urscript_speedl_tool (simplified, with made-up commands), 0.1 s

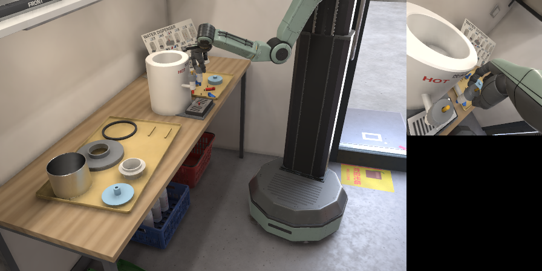R -42 671 1616, 4 99 15, -22 -14 97, 9, tips 3 37 148, 35 76 150, 8 54 84, -13 50 75. Base. Camera 1683, -2 55 83, 100 4 0

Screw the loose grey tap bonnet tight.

speedl(in_tool([0.000, 0.000, 0.000, 0.00, 0.00, 0.00]), a=5)
rq_move(249)
set_thumb([0.025, -0.005, -0.002])
set_index([-0.025, 0.010, 0.001])
set_middle([0.000, 0.000, 0.000])
set_ring([0.000, 0.000, 0.000])
set_base([0.000, 0.000, 0.00])
